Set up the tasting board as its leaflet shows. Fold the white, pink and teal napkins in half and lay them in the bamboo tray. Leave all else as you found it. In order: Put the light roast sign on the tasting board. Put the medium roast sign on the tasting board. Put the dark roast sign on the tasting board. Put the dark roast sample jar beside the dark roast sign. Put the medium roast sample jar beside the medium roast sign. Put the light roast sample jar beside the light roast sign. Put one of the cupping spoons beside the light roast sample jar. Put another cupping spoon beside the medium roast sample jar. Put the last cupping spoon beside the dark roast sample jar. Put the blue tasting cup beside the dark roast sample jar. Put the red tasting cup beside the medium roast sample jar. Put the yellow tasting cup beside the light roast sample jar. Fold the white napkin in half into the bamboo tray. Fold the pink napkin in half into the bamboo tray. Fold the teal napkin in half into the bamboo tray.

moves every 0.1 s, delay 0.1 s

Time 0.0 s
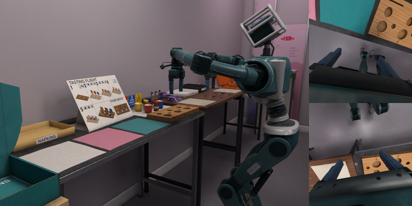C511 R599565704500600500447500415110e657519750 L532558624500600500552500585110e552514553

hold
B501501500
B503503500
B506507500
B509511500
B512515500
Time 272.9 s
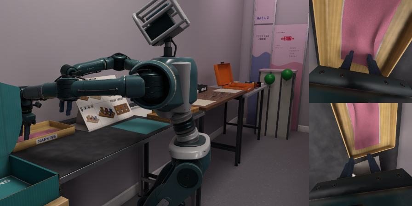C511 R386579584482598511419479555039e452515627 L348601548483598511581521445040e418536499

L507500496
L507501495
L506501496
L505500497
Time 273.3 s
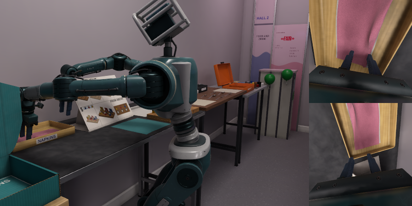C511 R386579584482598511419479555039e452515627 L351601546483598512581521445040e418535493

L504500498
hold
hold
hold
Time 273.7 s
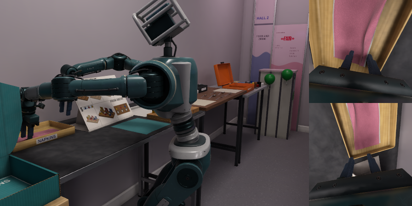C511 R386579584482598511419479555039e452515627 L352601545483598512581521445040e418534490

hold
L500499500
hold
L499497501
L499496501
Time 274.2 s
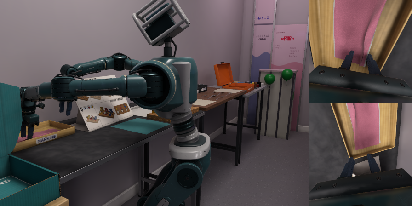C511 R386579584482598511419479555039e452515627 L352601545483598512581521445040e418534490

L498495502
L496496503
L495498504
L495500505
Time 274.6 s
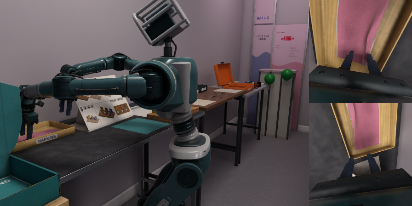C511 R386579584482598512419479555039e452515627 L351599546483598512581521445040e418534492

L495502505
L496504503
L497505502
L498506501
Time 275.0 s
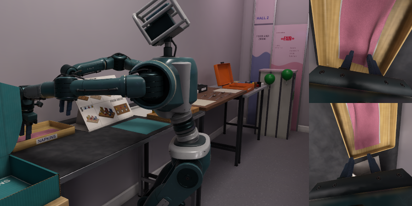C511 R386579584482598512419479555039e452515627 L349600548483598511581520445040e418535497

L500506501
L500506500
L500504499
L500502500
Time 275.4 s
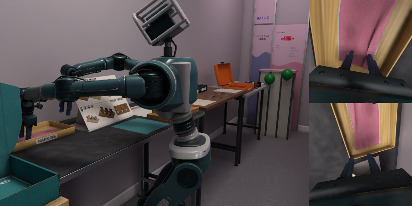C511 R386579584482598511419479555039e452515627 L349602548483598512581521445040e418536498

L500501500
hold
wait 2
L501500499
L502501498
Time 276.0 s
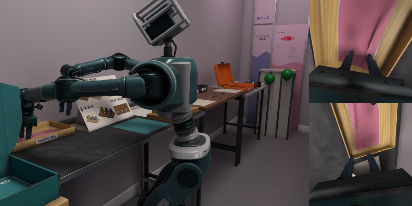C511 R386579584482598511419479555039e452515627 L349603548483598512581521445040e418537498

L503501497
L504501498
L504500497
L504500497
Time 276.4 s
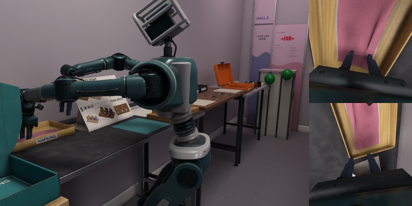C511 R386579584482598511419479555039e452515627 L350603547483598512581521445040e418536495

L505501497
L504501497
L503500498
L502500499
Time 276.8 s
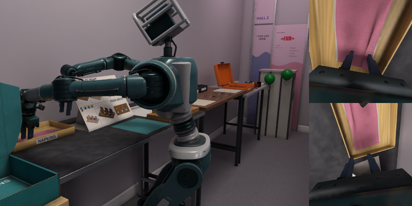C511 R386579584482598511419479555039e452515627 L352603546483598512581521445040e418536492

L502500499
hold
hold
hold
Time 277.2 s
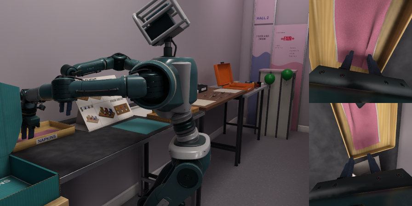C511 R386579584482598511419479555039e452515627 L353603545483598512581521445040e418535490

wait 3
L500498500
L500497500500500500497
L500496500
L500495501
L500495501
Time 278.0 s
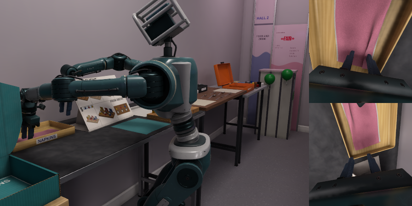C511 R386579584482598511419479555039e452515627 L353602545483598512581521445037e418535490

L500496501500500499493
L501498500498500497500
L502500499495499494491
L503502500494499491500
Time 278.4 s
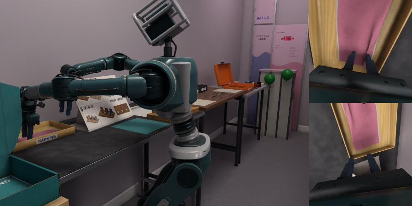C511 R386579584482598512419479555039e452515627 L353600546485598511581519445030e418534492

L503503500493499490494
L501504500493499491500
L503504500495499493500
L505504501498500496500
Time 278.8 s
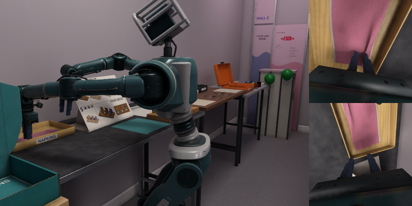C511 R386579584482598512419479555039e452515627 L354601545498600501584502445016e420537509

L502504500e506507518
L500505499e505507515
L502507499e502505507
L500505499e498502497
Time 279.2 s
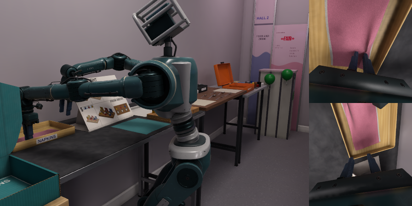C511 R386579584482598511419479555039e452515627 L355603546503600499584497445016e423539518

L501506500e497502494
Re500503499 Le498502495
L500506500e497503498
L499505499500499500500e498503499
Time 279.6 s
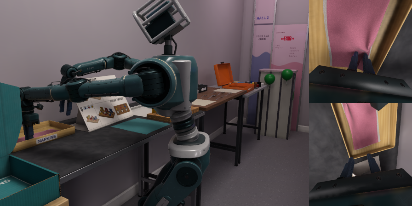C511 R386579584482598512419479554039e451515627 L356604546502600499584497445016e423540517

Le498501499
hold
hold
hold
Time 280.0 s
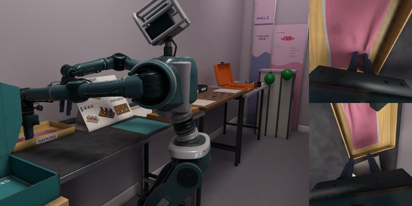C511 R386579584482598511419479555039e452516627 L356604546502600499584497446016e423540516

L500502500500500500505
hold
hold
hold
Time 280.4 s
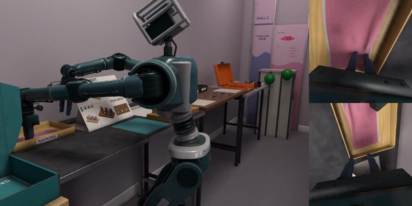C511 R386579584482598512419479555039e451516627 L356604546502600499584497446020e423540516

Le503501508
Le505500514
hold
Le503501508
